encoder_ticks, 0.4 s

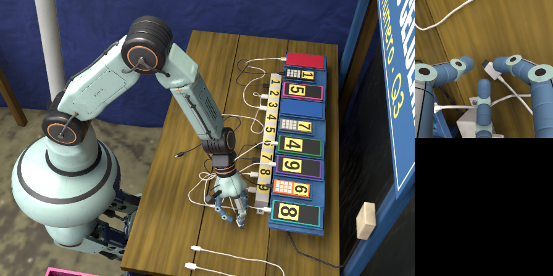R joints 17 28 121 99 -24 134, 407 -252 46, 15 -51 -85, -24 81 -53, 26, tips 0 -22 146, 18 11 146, -17 10 146. Torso joints 243. Base. Camera 238 -872 1232, 8 61 -78, 99 -15 -1
2242,2364,3424,3172,1771,3570,26,0,-22,146,18,11,146,-17,10,146,243,0,0,2048

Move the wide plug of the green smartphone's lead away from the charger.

2229,2401,3409,3129,1770,3624,29,0,-22,147,20,12,147,-19,12,147,243,0,0,2048
